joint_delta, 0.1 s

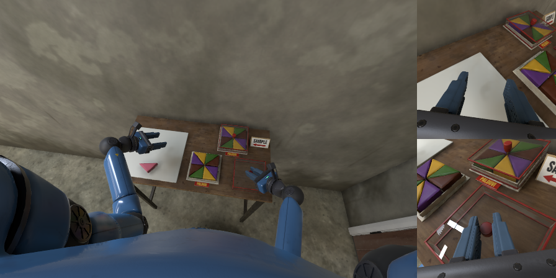R joints 13 -17 101 52 -61 105, 444 -143 51, 58 57 -58, 70 -71 0, 22. L joints 34 3 93 -126 85 -79, 521 296 118, 57 -58 -57, -71 -70 0, 56. Torso joints 743. Base. Camera 99 9 855, 53 7 -85, 13 -99 0

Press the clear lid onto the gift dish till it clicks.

R500500500500499501498 B500500500
